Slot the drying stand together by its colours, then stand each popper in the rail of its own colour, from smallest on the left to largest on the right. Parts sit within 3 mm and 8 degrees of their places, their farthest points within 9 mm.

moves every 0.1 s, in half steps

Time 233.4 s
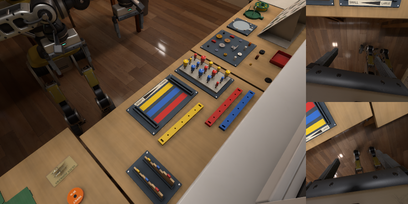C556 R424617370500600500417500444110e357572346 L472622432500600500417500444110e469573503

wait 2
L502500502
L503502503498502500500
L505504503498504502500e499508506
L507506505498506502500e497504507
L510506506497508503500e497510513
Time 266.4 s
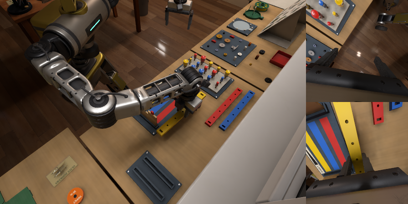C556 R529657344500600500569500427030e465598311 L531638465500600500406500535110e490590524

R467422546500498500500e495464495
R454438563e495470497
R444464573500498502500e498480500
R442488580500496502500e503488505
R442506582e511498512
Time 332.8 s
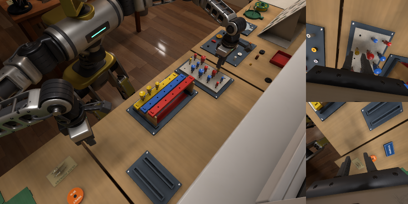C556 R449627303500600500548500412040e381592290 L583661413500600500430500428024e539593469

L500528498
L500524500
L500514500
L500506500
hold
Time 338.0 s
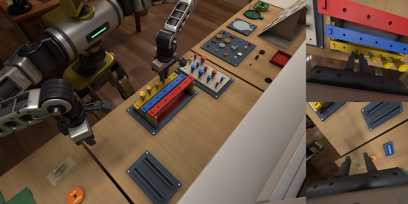C556 R449627303500600500548500412040e381592290 L510655387500600499430499428014e540583451

L500502500500500500510
L500502500500500500504
hold
hold
hold
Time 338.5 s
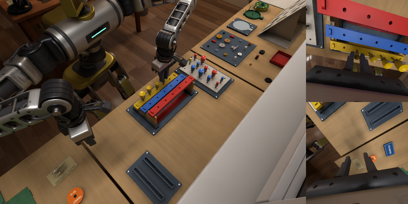C556 R449627303500600500548500412040e381592290 L510656387500600499430499428018e540583451

hold
L500480500500500500506
L502460502
L511456512
L524466527500500500497
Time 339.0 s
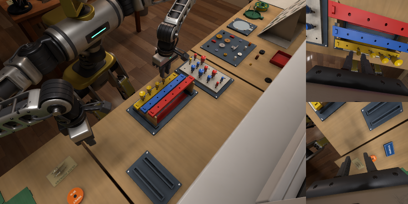C556 R449627303500600500548500412040e381592290 L512648389500600499430499428024e539581454

L546482551e493498573
L563498572e487512593
L571510581e481524602
L571516581e474528598
L570516577502500500500
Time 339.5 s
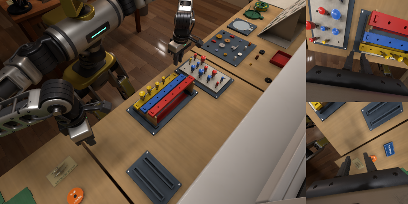C556 R449627303500600500548500412040e381592290 L530649409499600499430499428021e535585479

L568518577
L568520577
L565522574
L557526565
L546530553
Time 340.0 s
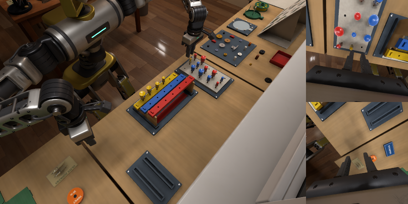C556 R449627303500600500548500412040e381592290 L547655429499600500430499428021e526593497

L529532529502500498500
L510532508
L502520500
hold
hold
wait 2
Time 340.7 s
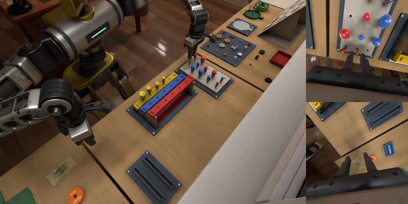C556 R449627303500600500548500412040e381592290 L549661431500600500430500428021e525595498

L498512500
L498524500
L500528500
L500526500
L500516500
